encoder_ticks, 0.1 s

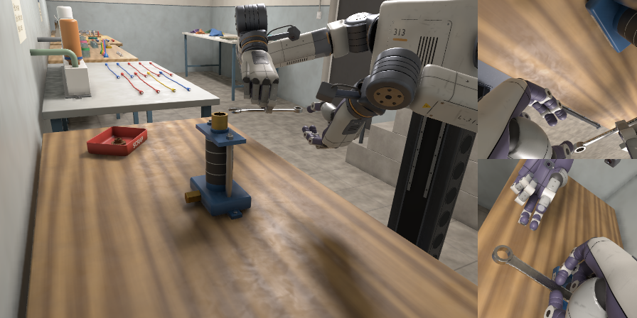R joints 68 37 -55 102 84 -77 -11, 538 -81 929, 0 0 -100, 37 93 0, 2, tips 18 34 106, 18 57 108, 7 44 64, -10 43 57, -22 42 52. L joints 62 43 -59 100 111 -73 126, 498 28 936, -22 -98 -5, -1 -5 100, 27, tips 15 -26 124, 24 -68 125, 6 -68 125, -10 -40 66, -22 -39 60. Torso joints 593. Base. Camera 1021 542 1136, -51 -77 -38, -84 55 3
2825,2472,1422,3208,3000,1167,1922,2,18,34,106,18,57,108,7,44,64,-10,43,57,-22,42,52,2759,2532,1372,3184,3315,1221,3480,27,15,-26,124,24,-68,125,6,-68,125,-10,-40,66,-22,-39,60,593,0,0,2048

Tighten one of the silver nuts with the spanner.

2845,2391,1404,3145,3009,1158,1860,0,18,35,105,19,54,106,7,44,64,-11,43,57,-21,41,52,2760,2531,1371,3184,3313,1221,3481,28,15,-26,124,23,-68,125,6,-69,125,-10,-40,66,-21,-39,60,593,0,0,2048
